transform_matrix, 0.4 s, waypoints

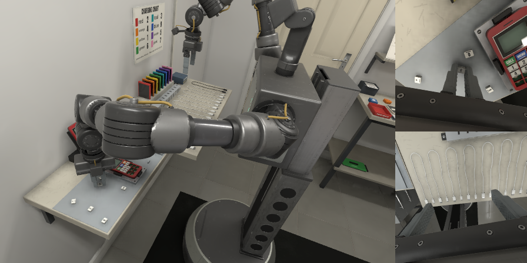R 422 -178 276, 0 0 -100, 0 -100 0, 110. L 563 355 20, 0 0 -100, -81 -59 0, 14. Base. Camera 208 790 645, 10 -80 -59, -97 -22 14
right matrix: 1.000 -0.001 0.000 0.422 -0.001 -1.000 0.000 -0.178 0.000 0.000 -1.000 0.276; gripper: 0.110
left matrix: 0.588 -0.809 -0.003 0.563 -0.809 -0.588 -0.001 0.355 -0.001 0.003 -1.000 0.020; gripper: 0.014
base: 0.000 0.000 0.000

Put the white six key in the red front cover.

right matrix: 1.000 -0.001 0.001 0.422 -0.001 -1.000 0.000 -0.179 0.001 0.000 -1.000 0.277
left matrix: 0.927 -0.375 0.000 0.523 -0.375 -0.927 -0.002 0.285 0.001 0.002 -1.000 0.050; gripper: 0.012
